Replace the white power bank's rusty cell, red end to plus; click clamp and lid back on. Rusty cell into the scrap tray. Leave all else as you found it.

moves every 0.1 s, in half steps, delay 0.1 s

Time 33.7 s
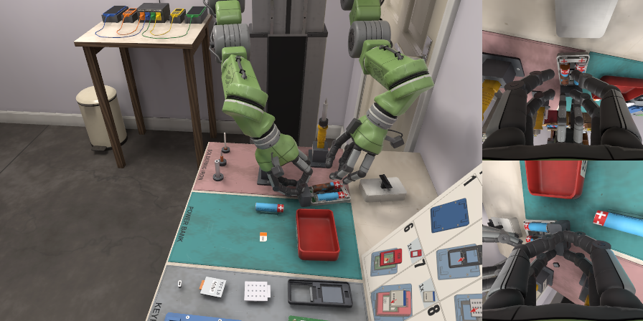C537 R527639413547588500412547496000t518497641i518505643m482508644r482481649e490580490 L552635422454589497506500400025t518520647i518480646m482480646r482520647e582584500

Rt500503500i500488494m500485493r500527487 L499526512
Rt500501501i500490496m500488495r500525489 L492518504500500502500
Rt500500501i500492496m500490496r500522490 L486508501
Rt500498502i500494497m500493497r500519492 L480504501
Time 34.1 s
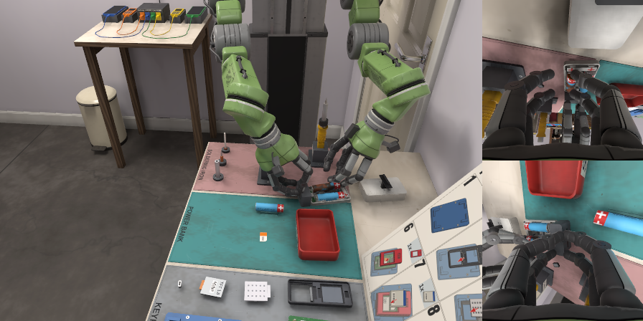C537 R527639413547588500412547495000t518495642i518506644m482509644r482481649e490580490 L552639423453588497506500400023t519519646i518480646m482480646r482520647e582586502

Rt500498502i500496498m500494498r500516493 L476502501t499502500
Rt500497502i500498499m500495499r500514494 L474502501
L472502499t498505501
Ri500495498m500491497 L470500498t498506502
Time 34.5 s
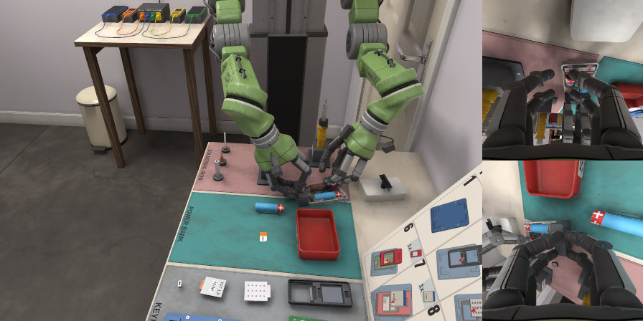C537 R526639413546589501411546496000t518493644i518510645m482515646r482485647e490580490 L549640423454589497507500400020t520516644i518480646m482480646r482520647e581586502

Rt500502500i500490497m500486495r500515494 L470498498t498508503
Rt500506497i500483493m500478491r500520491 L474494501t497509504
Rt500509496i500478490m500473489r500523489 L478490499t497510504
Ri500479490m500474489r500521489 L482486499t496511504
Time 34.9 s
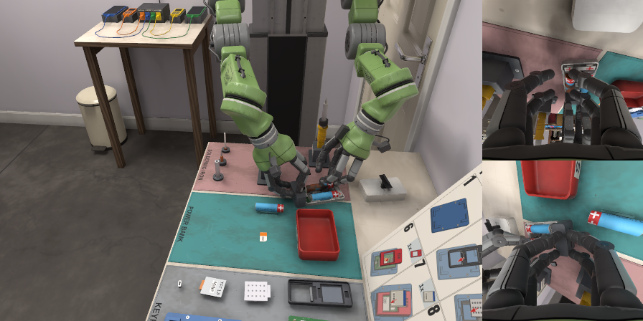C537 R525638413546589501411546496000t518496642i518512646m482517646r482487647e489580489 L547639423455589497507500400022t521517645i518480646m482480646r482520647e581586502

Rt500504499i500480491m500475490r500521490 L484482497t496510504
Rt500501500i500481492m500476491r500519491 L486480497t495510503
Rt500499501i500482493m500478492r500518492 L488480497t495509503
Rt500497502i500484494m500481493r500515493 L492482498t494508502
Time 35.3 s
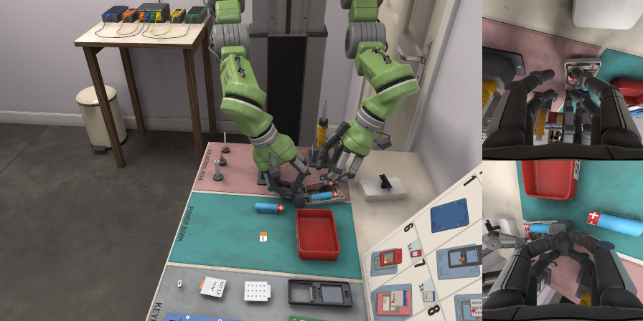C537 R525638413546589500411546496000t518499641i518512646m482517646r482487647e489580490 L547637423455589497508501400026t521522647i518480646m482480646r482520647e581585502

Rt500496502i500486495m500483494r500513494 L496484498
Rt500498502i500490496m500487496r500514494 L510492501t497500499
Rt500498502i500493497m500489496r500514494 L522496501t502494498
Ri500493497m500489496 L526496503t503493498
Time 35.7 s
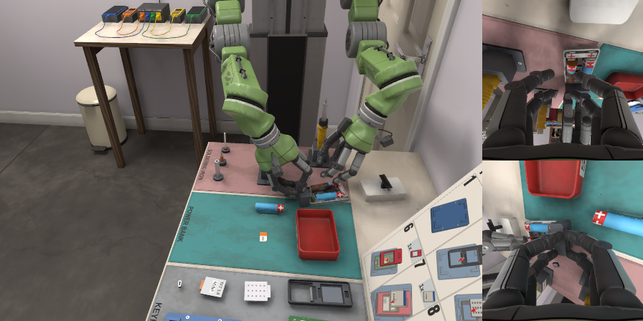C537 R527639413547588500412547496000t518495642i518508645m482513646r482484648e490580490 L549635423453588497506500400030t516526648i518480646m482480646r482520647e581585502

L524496501500500500500
Rm500490496 L514494493500500498500
Ri500494497r500514494 L503492484500500496500
L497492482500500494500
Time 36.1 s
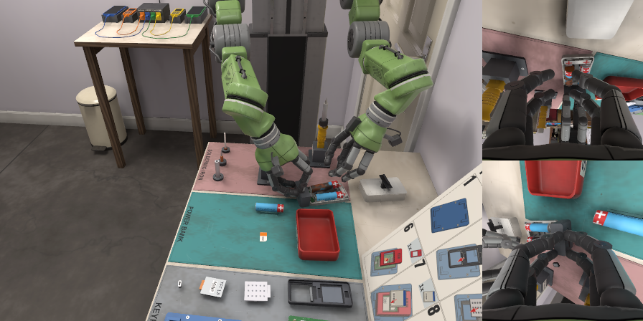C537 R527639413547588500412547496000t518495642i518508645m482513646r482483648e490580490 L552633421454589497506500400025t518521647i518480646m482480646r482520647e582584500

L497494484
L499494490
hold
hold
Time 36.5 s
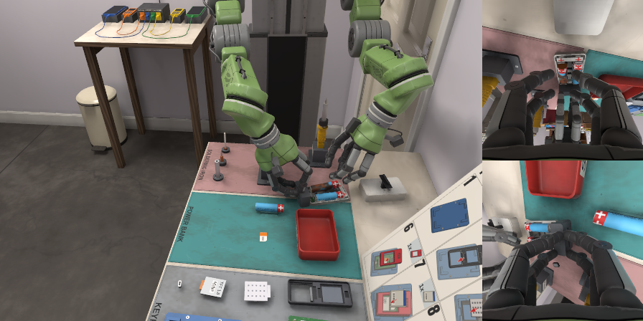C537 R527639413547588500412547496000t518495642i518508645m482513646r482483648e490580490 L552633419456590497506500400025t518521647i518480646m482480646r482520647e582583498

hold
L500500500
hold
L500498500500500498500
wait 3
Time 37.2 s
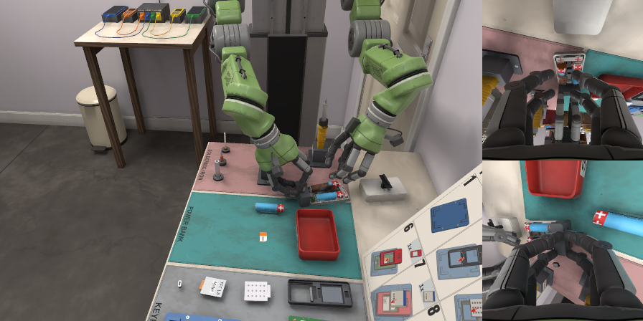C537 R527639413547588500412547496000t518495642i518508645m482513646r482483648e490580490 L551633419457590497506500400025t518521647i518480646m482480646r482520647e582582497

hold
L501512520500492504500
L500524536500486506500
Ri500493497m500489496r500515493 L500528532498486506500
L499524518498492504500
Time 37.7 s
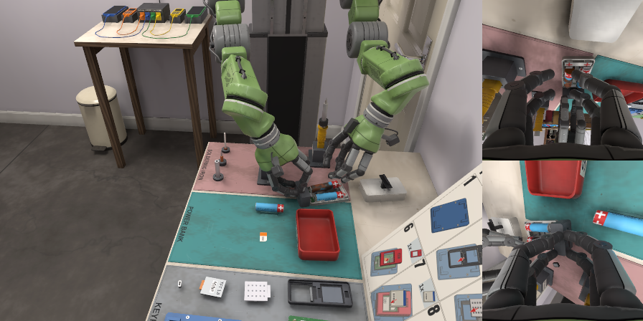C537 R527639413547588500412547496000t518495642i518508645m482513646r482483648e490580490 L551636424454589493514500401025t518521647i518480646m482480646r482520647e582586505

L494520508
L490512501
L486506499
L482502499
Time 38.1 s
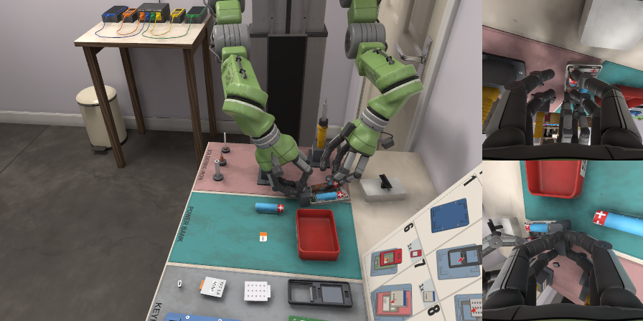C537 R527639413547588500412547496000t518495642i518508645m482513646r482483648e490580490 L550639424454589492515499401024t519520646i518480646m482480646r482520647e582587506

L478502499
L474502499
L472502499
L470502498t498504502
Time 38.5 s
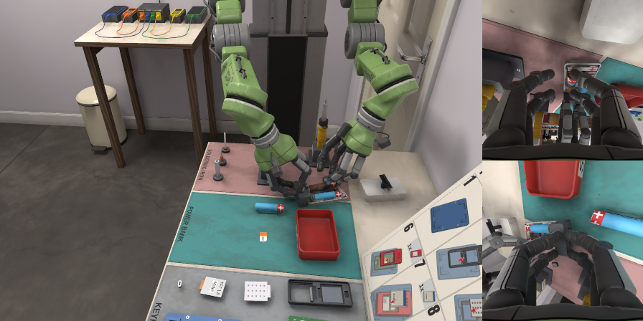C537 R526638413546589500411546496001t518493644i518510645m482516647r482485647e489580490 L548639424456589492516499401021t521517645i518480646m482480646r482520647e581587506

Rt500501500i500490496m500485495r500514494 L468502498t496505502
Rt500502499i500488495m500483494r500515494 L466502498t496506503
Rt500503498i500486494m500481493r500515493 L470498498t495507503
Rm500479493r500515493 L476492499t495508504
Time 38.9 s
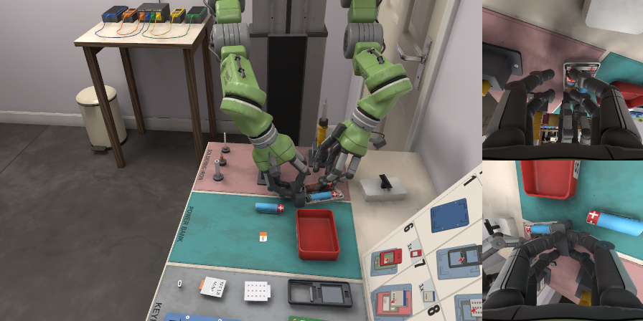C537 R525638413545589501411545496002t518495642i518513646m482519647r482487646e489580489 L546639424457590492517500401021t521517645i518480646m482480646r482520647e580587505

Rt500504498i500482492m500476491r500517492 L478486497t494509504
Rt500507497i500476489m500471488r500523488 L480482497t493509503
Rt500509496i500473486m500467485r500526486 L482480497
Ri500472486 L486478497
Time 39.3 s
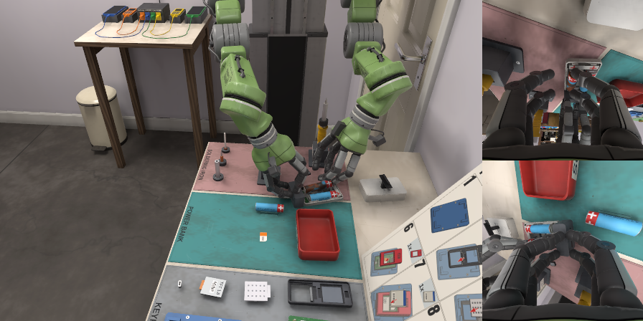C537 R525638413545589500411545496000t518498641i518513646m482519647r482488646e489580489 L546637424457590493517500401025t521520647i518480646m482480646r482520647e580586505

Rt500505498i500473487m500469486r500524487 L488480497
Rt501500500i500476489m500472488r500522489 L492484498t493506501
Rt500498502i500479491m500475490r500519491 L504492502
Rt500498502i500487494m500484494r500519491 L528498505t501497499
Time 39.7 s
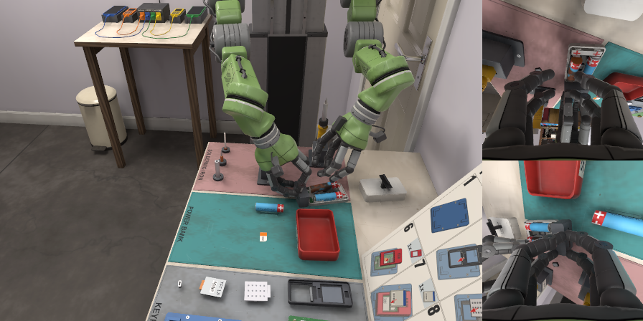C537 R527639413547588500412547496000t518498640i518509645m482513645r482484648e490580490 L546635424454589492516500401031t514527648i518480646m482480646r482520647e581586505

Rt500497502i500490495m500487495r500517492 L530498505t504494498
Rt500496503i500491496m500488496r500516493 L526498503
Rt500496503i500492497m500490496r500515493 L514496495500500498500t503497499
Ri500491497m500489496r500517493 L505492484500500496500
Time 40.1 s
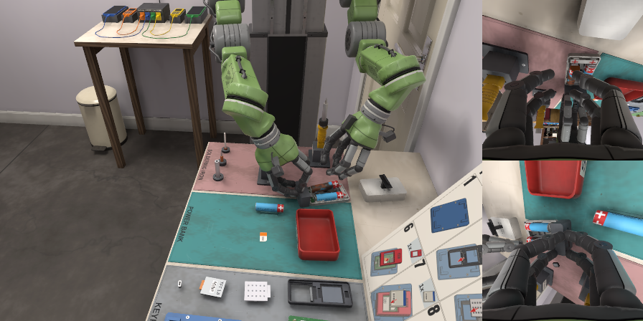C537 R527639413547588500412547496000t518497641i518509645m482512645r482483648e490580490 L551634423455589492515499401025t518521646i518480646m482480646r482520647e582586505

Rt500498502i500491496 L499492482502500496500
L499492484502500496500
Rt500497502i500493496m500490496r500516493 L501494490
Rt500497503i500493497r500515494 L500498496
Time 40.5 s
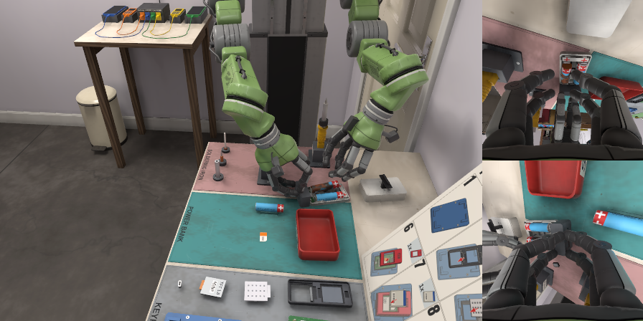C537 R527639413547588500412547496000t518496641i518508645m482512645r482483648e490580490 L551633420456590494515500401025t519521646i518480646m482480646r482520647e582584501

Ri500494497m500491497
Rt500499502i500491496m500488495r500518492
hold
Rt500498502i500492496m500489496r500516493
Rm500490496
Ri500493497
Rt500497503r500515494
Rm500491497
Ri500494497 L500502502494502498500
Rr500514494 L496506502482504497500
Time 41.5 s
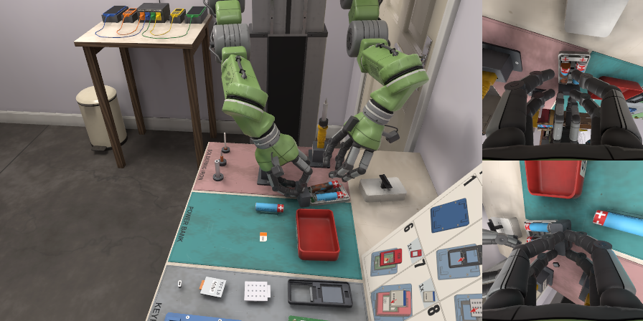C537 R527639413547588500412547496000t518496641i518508645m482512646r482483648e490580490 L551633420457590492515498401025t519521646i518480646m482480646r482520647e581584502

L490512503472506497500
Rt500496503m500492497 L486518505466508496500
Ri500495498r500513495 L484522503472506497500
L488524501486504497500
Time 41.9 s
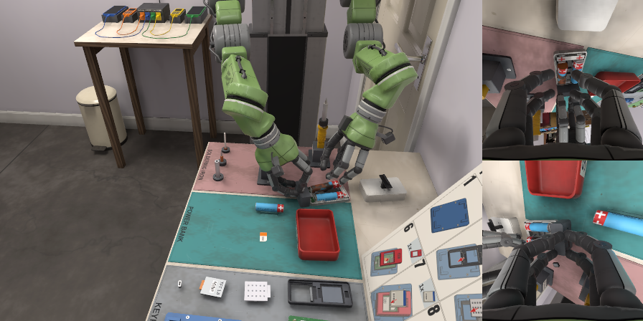C537 R527639413547588500412547496000t518496641i518508645m482512646r482483648e490580490 L549636420459588477510480403025t519521646i518480646m482480646r482520647e581590512

L490520499
hold
hold
hold
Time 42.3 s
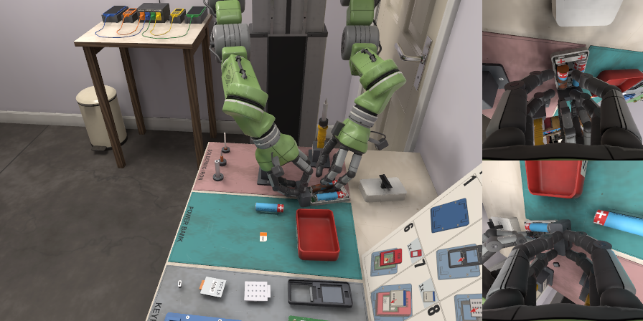C537 R527639413548588500412547496000t518493643i518508645m482512646r482483648e490580490 L547639420459588475509476403025t519521646i518480646m482480646r482520647e581591512

Ri500496498m500493497
Rm500493498r500512495 L500500500t500495500i500505500m500505500r500495500
L500504500t500490500i500510500m500510500
Rr500513495 L500506500t500496500i500506500m500506500r500495500
Lt500495500i500505500m500504500r500495500
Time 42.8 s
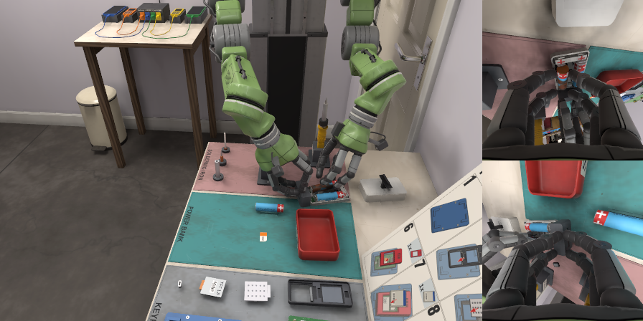C537 R527639413547588500412547496000t518493643i518508645m482512646r482483648e490580490 L547640420459588475509476403014t519515647i518485647m482487646r482515647e581591512

L502502500t500501500i500499500m500503500r500495500
Lt500495498i500507498m500506498r500494498
Lt500486493i500521490m500519491r500482491
Lt500477488i500532482m500529483r500473483
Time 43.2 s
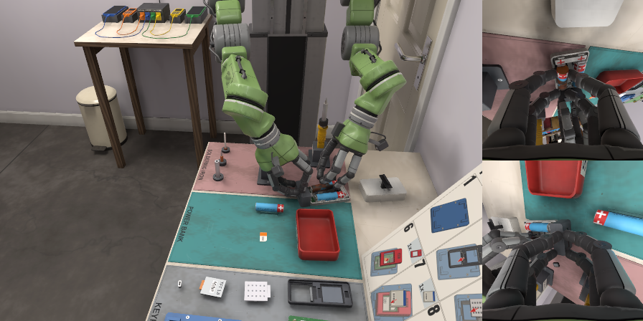C537 R527639413548588500412547496000t518493643i518507645m482512646r482483648e490580490 L547640420459588475509476403013t519514646i518485647m482493644r482508644e581591512

Lt500476487i500535479m500527483r500474483
Rt500498502i500497499m500494498r500512495 Lt500478489i500536479r500476485
Ri500498499 Lm500524485
Lr500476486
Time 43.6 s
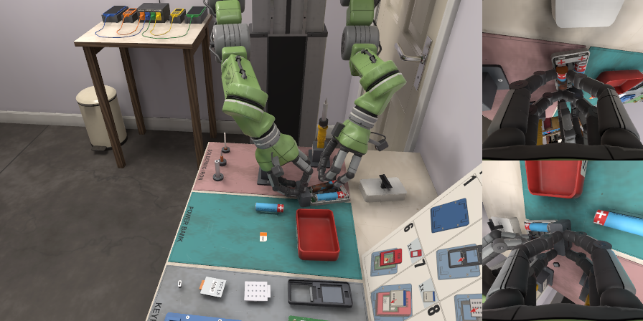C537 R527639413548588500412548496000t518493643i518508645m482512646r482482648e490580490 L547640420459588475509476403010t518511645i518485646m482496643r482506643e581591512

Rm500495498r500511495
Rt500497502i500499500 L502494500
Rm500496499r500510496 L504480500
Rr500511496 L504464500508498502500
Rt500499501i500496498m500494497r500513495 L506450498524494503500
Rm500495498 L506452498532494504500t500483491i500524486m500525485r500475485
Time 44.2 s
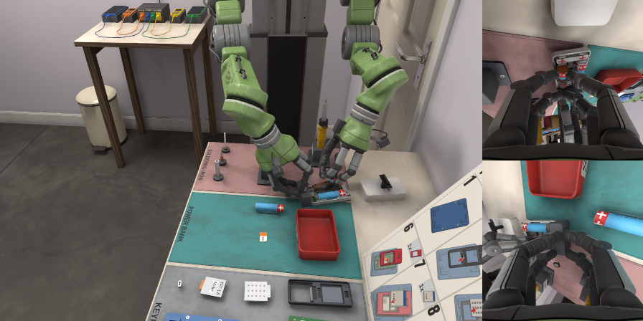C537 R528639413548588500412548496000t518492644i518508645m482511646r482483647e490580490 L548635420458588478510481402000t519506643i518496642m482496643r482506643e581588508

Ri500497499 L504464498528494503500t500483491
Rr500510497 L502480498518496503500t500505503i500496503m500497503r500503503
Rt500501500i500497499m500495498r500510497 Lt500496498i500510496m500510496r500490496
L500498502t500505503i500495503m500495503r500505503
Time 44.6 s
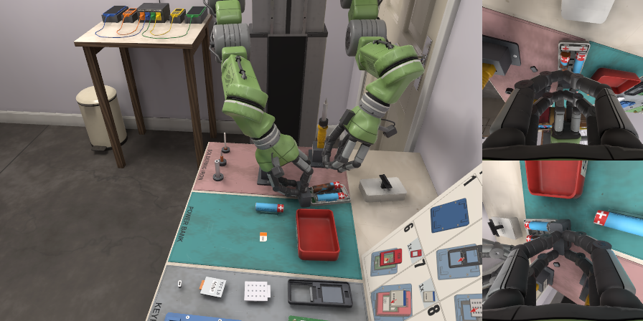C537 R528639413548588501412548496000t518491644i518507645m482510645r482485646e490580490 L549628419457590492514498401000t519508645i518495644m482495645r482507645e581583501

Lt500503502i500495503m500495502r500503502
R500498502500500500500r500510497
L500500500i500497501
Ri500497499
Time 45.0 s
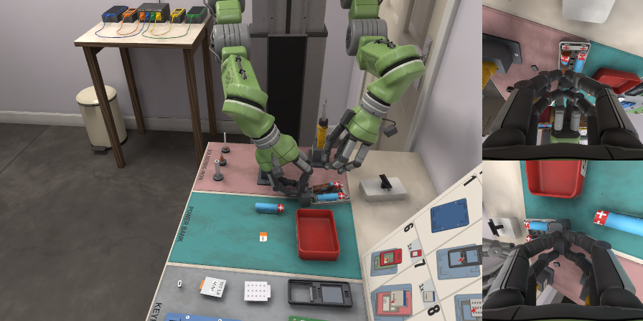C537 R528638413548588501412548496000t518492645i518506644m482508644r482490645e490580490 L549629419457590492514498401004t519510647i518490647m482490646r482510646e581583501

Rt500502500i500497499m500496499
hold
R500502502t500495502i500507502m500505502r500496502 Lt500504500i500496500m500496500r500504500
Rm500507502r500495502 Lt500509500i500490500m500490500r500510500
Rm500507503r500494503 Lt500509500m500490500
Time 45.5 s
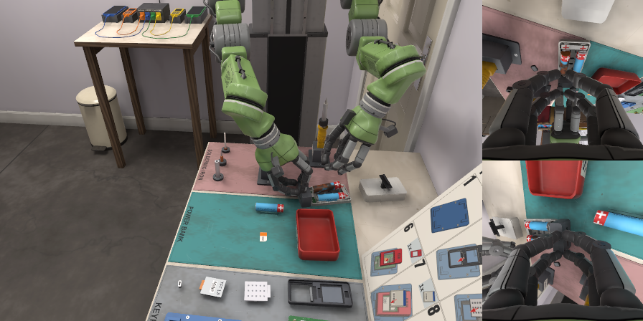C537 R527638413548588501412548496005t518489646i518510646m482511646r482489645e490580490 L549628419457590492514498401011t519514647i518487646m482487646r482513646e581583501

Rm500503501
Rr500496502
Rm500499499
hold
Rm500499500r500499501
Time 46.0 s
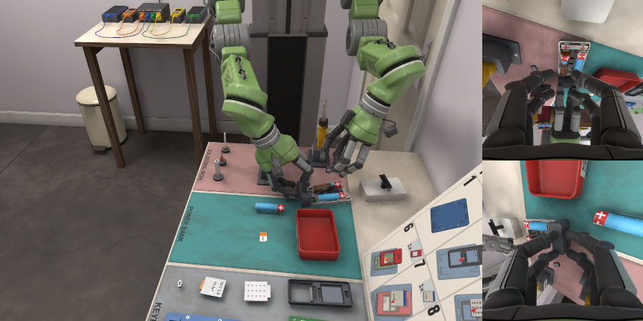C537 R527638413548588501412548496010t518487647i518512646m482513647r482485648e490580490 L549628419457590492514498401024t519520647i518480646m482480646r482520647e581583501

hold
Rr500501500
L502502502
L506510502502500500500
Rr500502500 L512516505
Rr500502499 L512516505502498500500
L510514502
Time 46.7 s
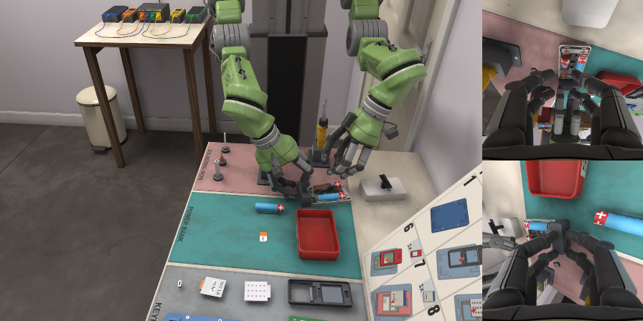C537 R528638413548588501412548496010t518487647i518512646m482513647r482485647e490580490 L550631420457590493514499401024t519520647i518480646m482480646r482520647e581584501

Rr500503499 L506508502
L502502502500500500500
L500500502
Rr500503499
Rr500504499
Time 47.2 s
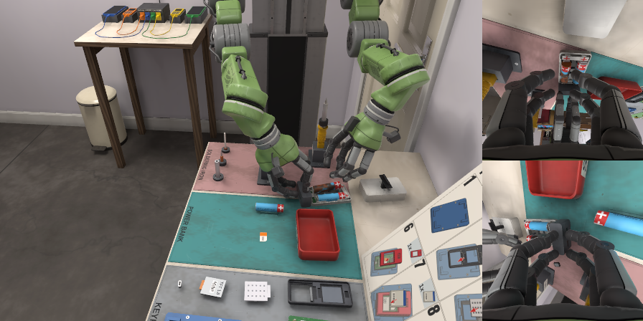C537 R528638413548588501412548496010t518487647i518512646m482513647r482485647e490580490 L551633420457590493515500401024t519520647i518480646m482480646r482520647e582584501

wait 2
R502498502500490502500t500497500i500504500m500503500r500501499 L498504500496502500500
R504498500502484502500 L494510498494506500500
R504498500502488502500r500500499 L494514498492506500500
R504498500r500498500 L494510496492506500500
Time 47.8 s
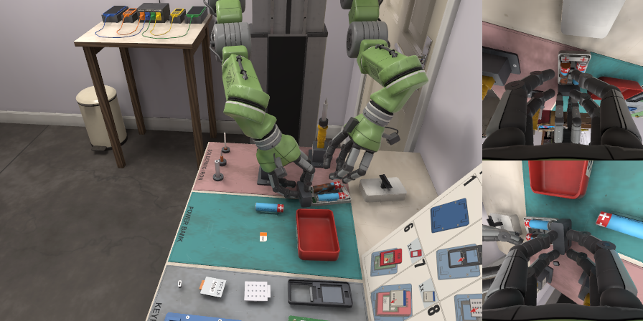C537 R528638413547588505412547491015t518484647i518515646m482515647r482487646e490578486 L551634419457590492512497401024t519520647i518480646m482480646r482520647e581585502

R504504502 L496508500494504498500
R502508504r500498501
R500514504r500498501
R502518504
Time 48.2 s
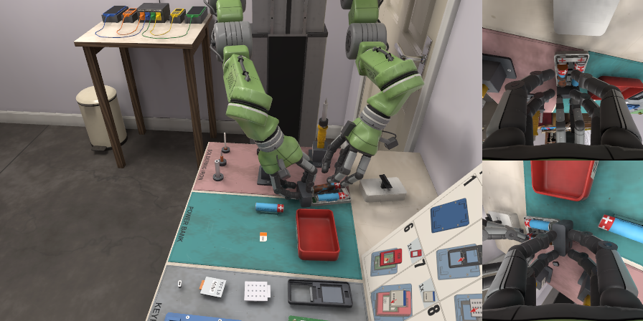C537 R529639413547588505412547490017t518484647i518516646m482516647r482485646e491577486 L550636419457590489510493401024t519520647i518480646m482480646r482520647e581586502

R502524504
R504528504r500499502
R504528506500500502500
Rt501501500r500502503
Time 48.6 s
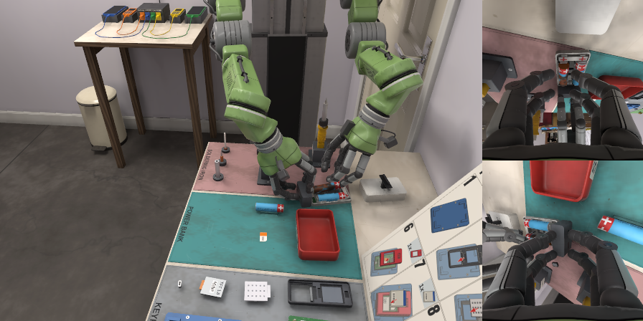C537 R529640413548588505413548489017t518483647i518516646m482516647r482480646e491577485 L550636419457590489510493401024t519520647i518480646m482480646r482520647e581586502

Rt501505499i500494498m500493498r500505499
Rt500508498i500490497m500489496r500509497
Rt500509497i500489496m500488495r500511496
Rt500509497i500491496m500489495r500512496
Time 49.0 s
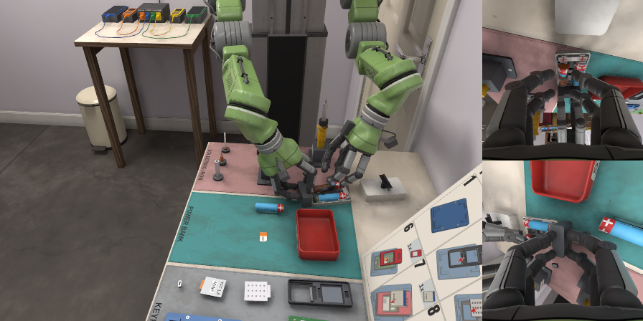C537 R529640413548588505413548489012t518484646i518512645m482512645r482481646e491577486 L550636419457590489510493401024t519520647i518480646m482480646r482520647e581586502

Rt500510497i500490496m500488495r500513496
Rt500511496i500489495r500514495
Rt500512496i500488495m500486494r500516495 L500500498
Rt500513495i500487494m500485493r500517494
Rt500514495i500485494m500484493r500518494 L500502498
Ri500484493m500482492r500520493
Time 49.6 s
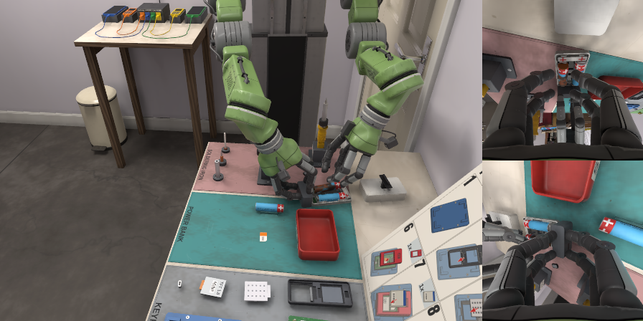C537 R529640413548588504413548489011t518484646i518512645m482512645r482481645e491578486 L550636419457590489510493401024t519520647i518480646m482480646r482520647e581586502

Rt500516494i500483492m500481491r500521492
Ri500482491m500480490r500522491
Rt500517493i500481491m500479490r500523491 L498504500
L494512498
L492518498500498500500
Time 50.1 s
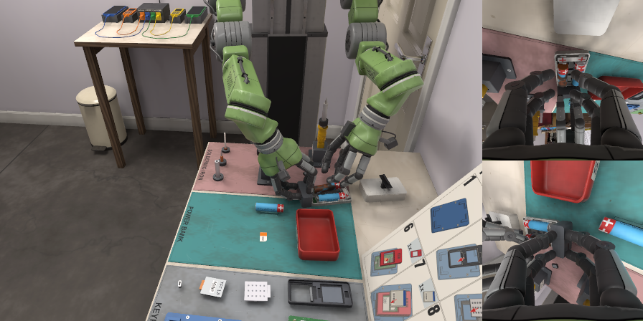C537 R529640413548588504413548489011t518484646i518511645m482511645r482481646e491578486 L550637419457590489510493401024t519520647i518480646m482480646r482520647e581586502

L492518498
L494514498
hold
hold
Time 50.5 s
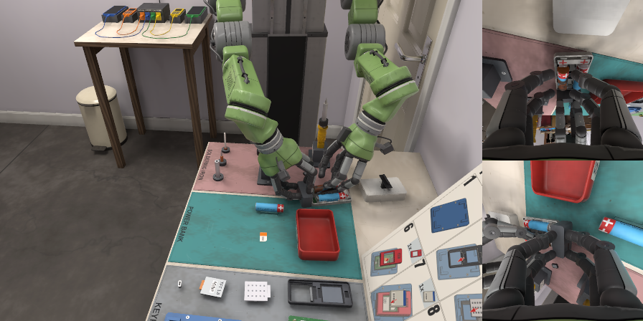C537 R529640413548588504413548489011t518484646i518511645m482511645r482481646e491578486 L548640418457590489511493401023t519519646i518480646m482480646r482520647e581587502

Lt500502500
hold
Lt500496500i500505500m500505500r500495500
Ri500482491m500480490r500522491 L500504498t500494501m500510500
L500506498m500505500r500495500
L500506498t500498500i500505500m500505500r500495500
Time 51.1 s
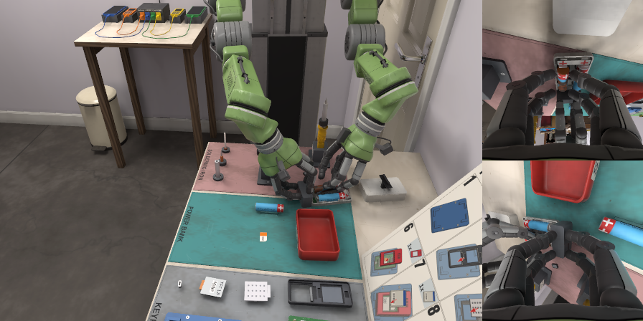C537 R529640413548588504413548489011t518484646i518511645m482511645r482481646e491578486 L548640418457590489511493401016t518516647i518483647m482485647r482516647e581587501

Lt500502500i500501500m500503500r500495500
Lt500494497i500508497m500508497r500493497
Lt500483493i500522490m500521490r500480490
Lt500474487i500534481m500531481r500470482
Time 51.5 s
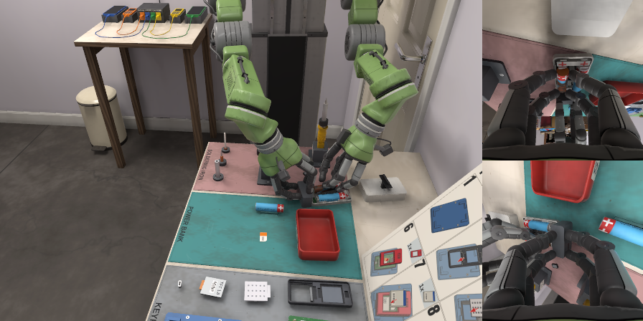C537 R529640413548588504413548489011t518484646i518511645m482511645r482481646e491578486 L548641418457590489511493401015t518515646i518484647m482491645r482510645e581587501

Lt500474486i500538478m500529481r500472482
Li500539477
hold
Li500538477r500473483
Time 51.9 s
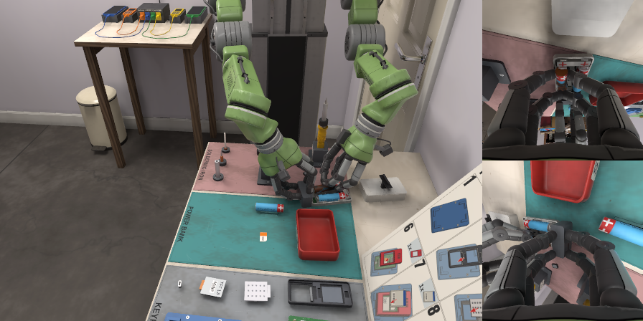C537 R529640413548588504413548489011t518484646i518511645m482511645r482481646e491578486 L548641418457590489511493401011t518512646i518484646m482496643r482506643e581587501

Lt500476487
R502524508 L502502498502500502500
R504530508 L502500498506500502500
R504532508 L502500496510500501500
Ri500481491m500479490r500523491 L500498496516500501500
Rt500518492i500480490m500479489r500524490 L500494494522500503500
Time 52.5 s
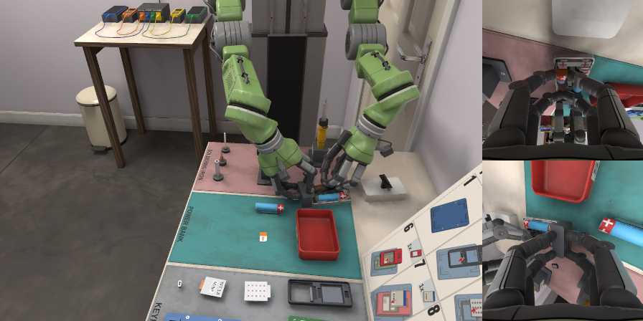C537 R529640412548588504413548488011t518484646i518511645m482511645r482481645e491577485 L548641418457590494511499401011t518512646i518485646m482496643r482506643e581584497

L502490492524500503500
L502486494520500503500
Rt500520492i500478489m500476488r500527489 L502484494514500501500
Rt500522490i500476487m500474486r500529487 L502484496510500501500
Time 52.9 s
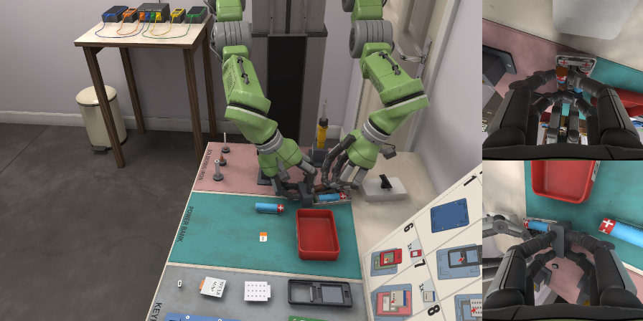C537 R529640412548588504413548488011t518484646i518511644m482511645r482480645e491577485 L548639417454589508511514402011t519512646i518485646m482496643r482506643e581579488

Ri500475486m500473485r500530486 L502488498t500481491i500531483m500520488r500480489
Ri500475487m500474486 L502492498t500488495i500523490m500511494r500489495
Ri500476487 Lt500490496i500520491m500509496r500491496
Lt500489496
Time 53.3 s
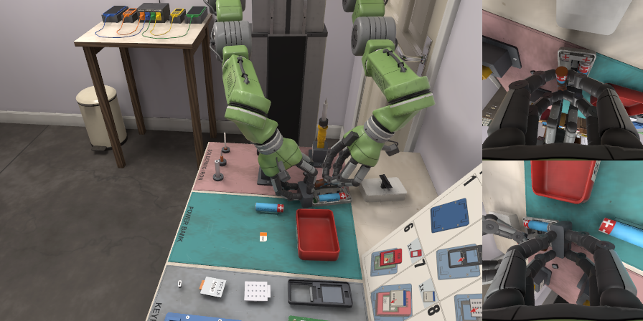C537 R529640412548588504413548488011t518484646i518511644m482511645r482480645e491577485 L549636417454588511511517402012t519513646i518485646m482495643r482506643e581578487

hold
hold
hold
Lt500487494i500518492
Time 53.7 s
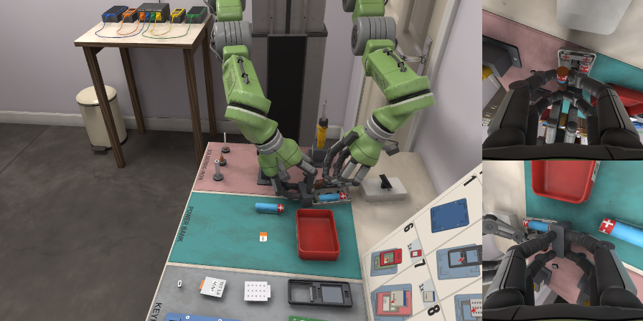C537 R529640412548588504413548488011t518484646i518511644m482511645r482480645e491577485 L549636417454588511511518402012t519514647i518485646m482495644r482506643e581578487

L502502498
hold
hold
hold
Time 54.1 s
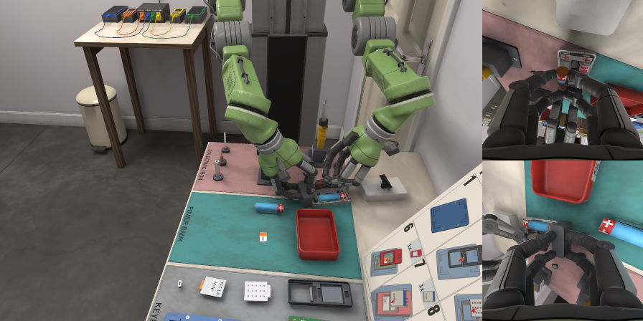C537 R529640412548588504413548488011t518484646i518511644m482511645r482480645e491577485 L549636417454588511511518402012t519513647i518485646m482495644r482506643e581578487

R502522508 L504492500496500500500
R500512506 L506482500494500500500
R500502504 L506476500492500500500
R498492504 L506476502492500498500
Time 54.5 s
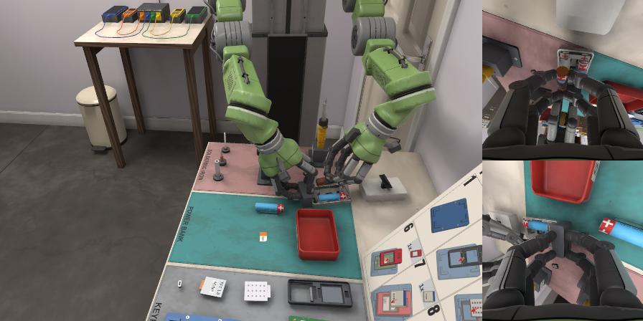C537 R529640412547588505412547489011t518484646i518510644m482511645r482481646e491577485 L550633417455589506512513401012t519513647i518485646m482495644r482506643e581578490

R494482504i500477488m500475487r500528487 L504472500490498498500
R490472503t500520491i500479489m500477488r500526488 L500466496490492498500
R480462501t500518493i500481491m500479490r500523490 L489470481492476498500
R466462500500502502500t500516494i500484493m500482492r500521492 L478480465496460498500
